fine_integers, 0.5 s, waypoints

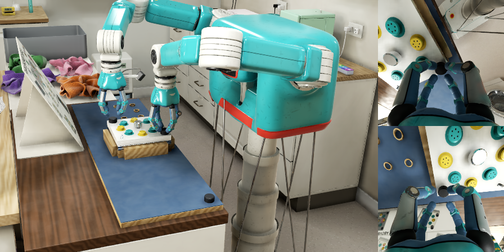R 489 -95 107, 0 -1 -100, 83 56 -1, 36, tips 0 -25 123, 25 0 123, 0 25 123, -24 0 123. L 372 48 92, 0 -1 -100, -98 -21 0, 25, tips 0 19 122, 19 0 122, 0 -19 122, -18 0 122. Base. Camera 847 1300 656, -37 -84 -39, -92 39 3
48944,-9479,10741,-14711,-27748,126,3602,0,-2453,12323,2486,0,12283,0,2489,12290,-2412,0,12266,37243,4785,9172,24445,-19667,96,2460,0,1920,12186,1947,0,12218,0,-1880,12191,-1790,0,12182,0,0,0

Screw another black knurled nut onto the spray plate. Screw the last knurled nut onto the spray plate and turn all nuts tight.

47596,-18614,11037,-9881,-29808,109,3799,0,-2559,12321,2605,0,12282,0,2608,12290,-2529,0,12263,37145,5014,10717,29971,-9344,91,3445,0,2410,12307,2335,0,12276,0,-2473,12307,-2439,0,12298,38,-1,0
